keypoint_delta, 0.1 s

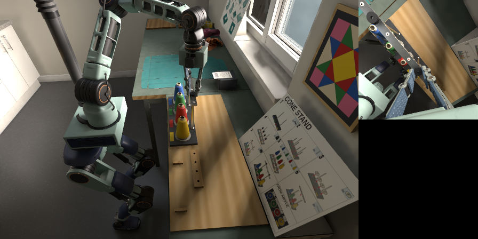R 42 478 702, 1 100 0, 94 -1 -34, 24. Base. Camera 727, -2 67 74, 100 3 0

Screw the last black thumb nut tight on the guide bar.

R500500500509500498491500501 B500500500
